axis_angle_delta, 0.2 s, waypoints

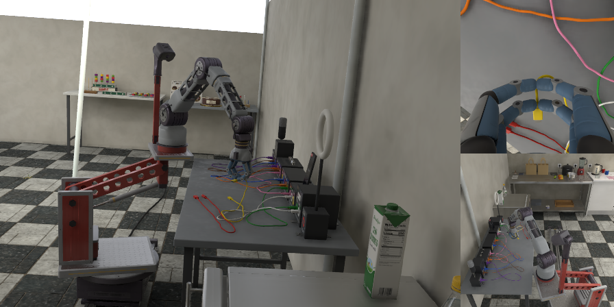R 498 -600 869, 1 2 -100, 66 -75 -1, 0, tips 18 -7 131, 18 6 131, -18 8 131, -18 -9 131. Base. Camera -116 -2477 1420, 28 94 -21, 96 -27 7

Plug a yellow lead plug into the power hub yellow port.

position: 2.2 2.3 0.0; rotation: 0.04 -0.02 1.00 17.8; thumb: 0.0 1.7 -1.5; index: 0.0 -2.6 -2.2; middle: 0.0 -2.5 -2.1; ring: 0.0 2.7 -2.2
base: 0.0 0.0 0.0
